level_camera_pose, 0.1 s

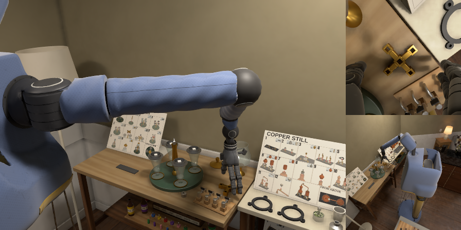R 233 825 1242, 0 100 -1, 19 -1 -98, 152, tips 0 -91 177, 15 89 178, -15 89 178. Base. Camera 891, -2 35 94, 100 6 0
R558706561500600499519499402152t500500500i500500500m500500500 B500500500

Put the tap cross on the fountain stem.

R558706561500600499519499402136t500511500i500490500m500489500
